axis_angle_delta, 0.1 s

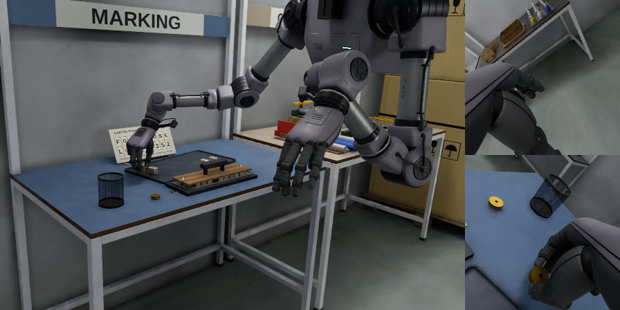R 482 -480 57, 0 -1 -100, 76 65 0, 21, tips 15 28 124, 22 65 125, 5 65 125, -11 40 59, -27 38 54. L 380 330 260, 1 0 -100, -91 -42 -1, 96, tips 15 12 123, 26 -105 124, 5 -106 125, -16 -106 122, -40 -102 103. Base. Camera 812 952 501, -41 -87 -26, -91 41 5

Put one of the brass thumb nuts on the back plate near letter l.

right position: -2.6 3.3 2.2; rotation: 0.02 0.01 1.00 21.1; gripper: 0.6; thumb: 0.2 1.4 -0.4; index: 0.0 -0.6 -0.2; middle: 0.0 -0.7 -0.3; ring: 0.0 0.1 -0.2; little: 0.0 0.1 -0.2
left position: 0.0 0.0 0.0; thumb: 0.0 0.0 0.0; middle: 0.0 0.0 0.0
base: 0.0 0.0 0.0
